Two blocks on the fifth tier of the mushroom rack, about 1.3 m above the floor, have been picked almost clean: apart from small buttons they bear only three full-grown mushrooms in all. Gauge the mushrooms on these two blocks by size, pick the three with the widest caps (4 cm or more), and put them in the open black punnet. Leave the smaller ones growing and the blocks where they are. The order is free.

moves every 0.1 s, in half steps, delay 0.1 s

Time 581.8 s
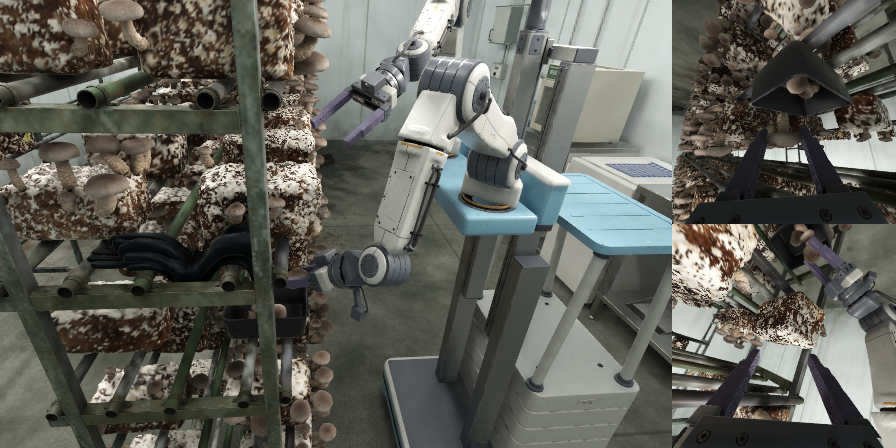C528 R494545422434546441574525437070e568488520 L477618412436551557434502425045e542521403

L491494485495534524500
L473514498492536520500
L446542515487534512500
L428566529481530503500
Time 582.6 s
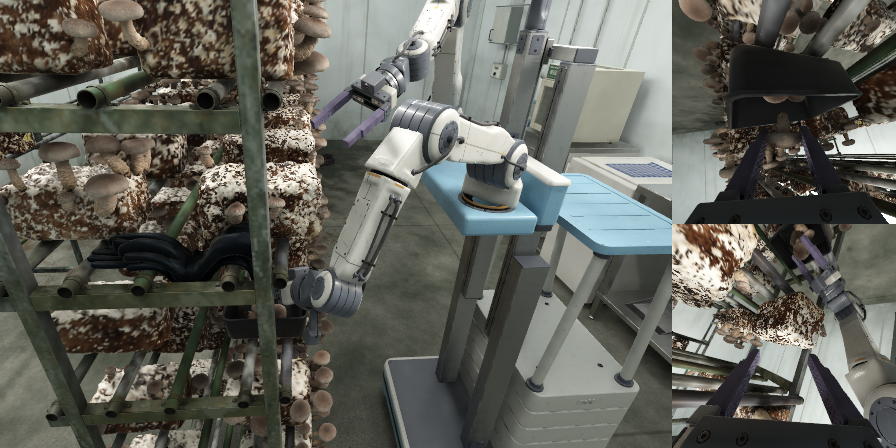C528 R494545422434546441574525437070e568488520 L465627415450551570415486449045e531538402

L481540514
hold
hold
L500502500
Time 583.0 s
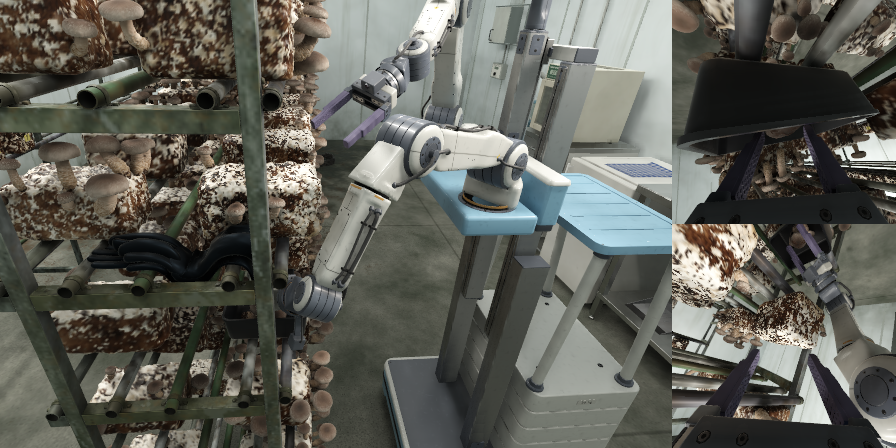C528 R494545422434546441574525437070e568488520 L461634418452554569413485452056e527544404

hold
hold
L509484489
L520468478502498501500
L538446464504494502500
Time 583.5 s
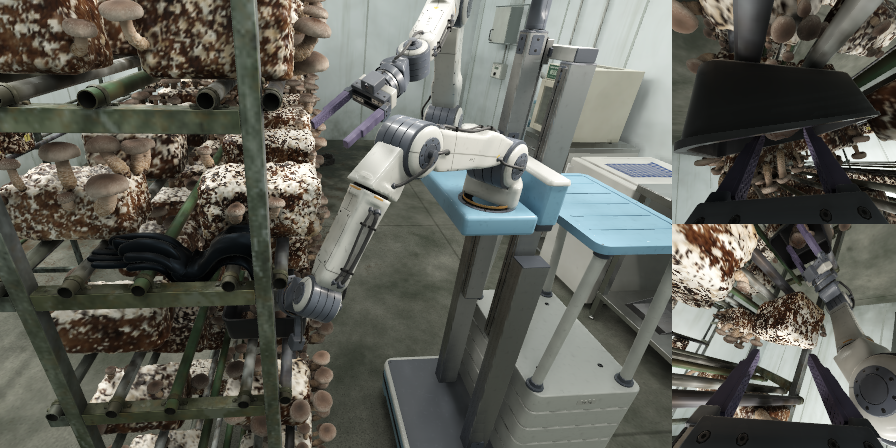C528 R494545422434546441574525437070e568488520 L461635417452554569413485452056e527544404

L556434458506488500500
L576428457510482502500
L589430456510478502507
L600444450509482499500
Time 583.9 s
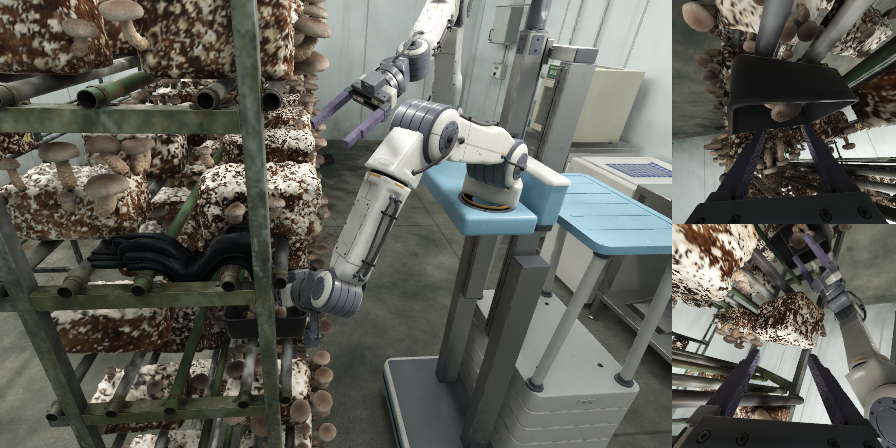C528 R494545422434546441574525437070e568488520 L468626411448552568416486447056e534535401

L605460443507488494512
L604482436505496489500
L597496436502502486500
L580504442500504485500
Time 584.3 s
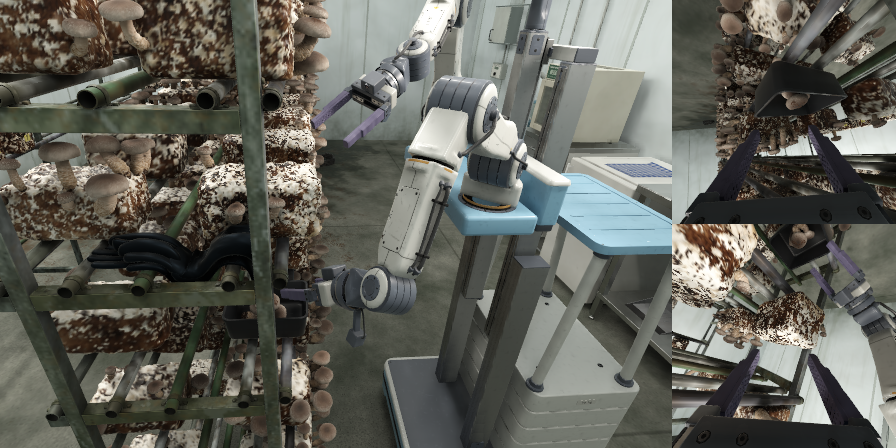C528 R494545422434546441574525437070e568488520 L484618403444550565421489440070e545527396

L562504454
L540504471499502491500
L521502485500502496500
hold
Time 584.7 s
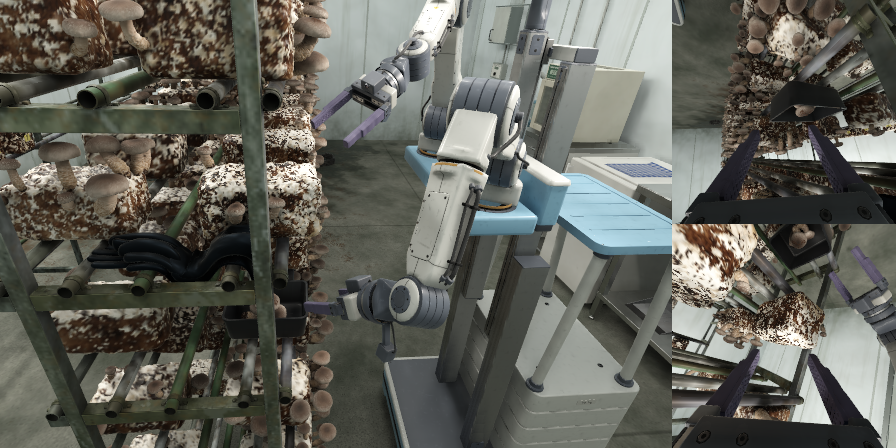C528 R494545422434546441574525437070e568488520 L494619395448554566419494441070e551527392

hold
hold
hold
L500500500
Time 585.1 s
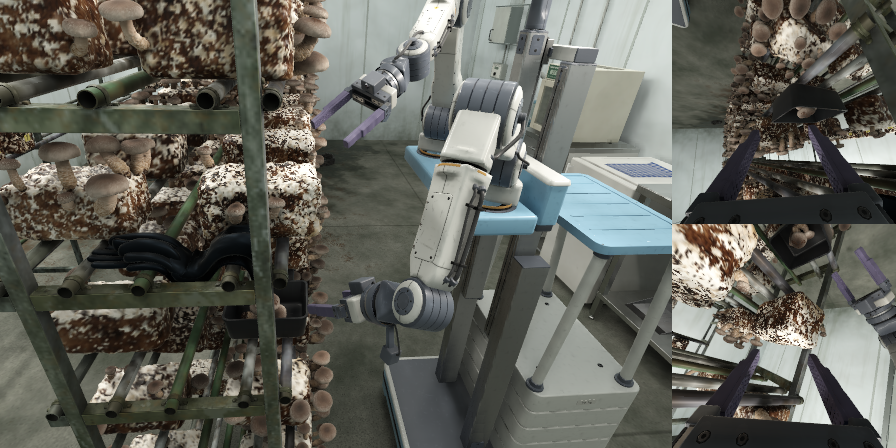C528 R494545422434546441574525437070e568488520 L496619394449554567419495442070e551527392

hold
hold
hold
hold
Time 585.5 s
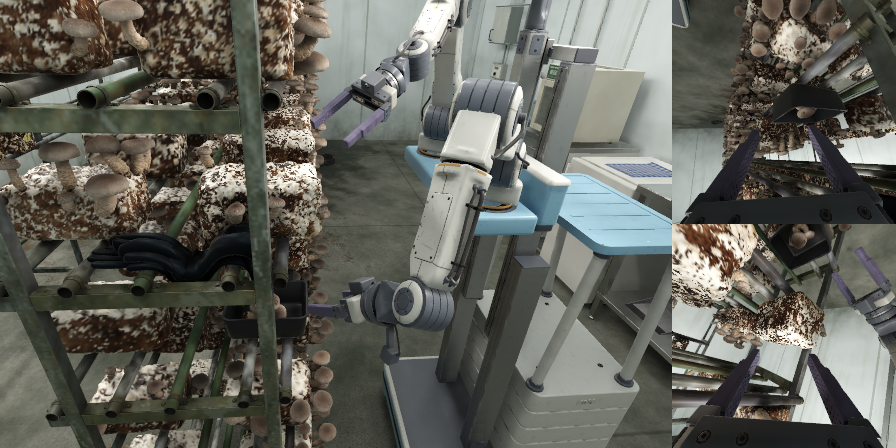C528 R494545422434546441574525437070e568488520 L496619394449554567419495442070e551527392

hold
hold
hold
hold
